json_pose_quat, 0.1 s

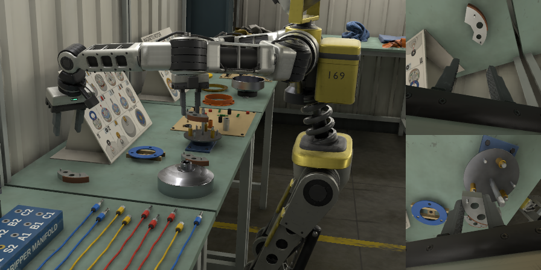R 372 10 110, -6 12 -99, -86 -51 0, 33. L 598 383 137, 26 -21 -94, 63 78 0, 48. Base. Camera -89 1574 560, 25 -92 -31, -96 -27 3
{"right": {"position": [0.372, 0.010, 0.110], "rotation": [0.034, -0.866, 0.495, 0.057], "gripper": 0.033}, "left": {"position": [0.598, 0.383, 0.137], "rotation": [0.161, 0.329, 0.929, -0.058], "gripper": 0.048}, "base": [0.000, 0.000, 0.000]}

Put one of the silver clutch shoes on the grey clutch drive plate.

{"right": {"position": [0.372, 0.011, 0.093], "rotation": [0.036, -0.869, 0.491, 0.058], "gripper": 0.000}, "left": {"position": [0.598, 0.382, 0.137]}}
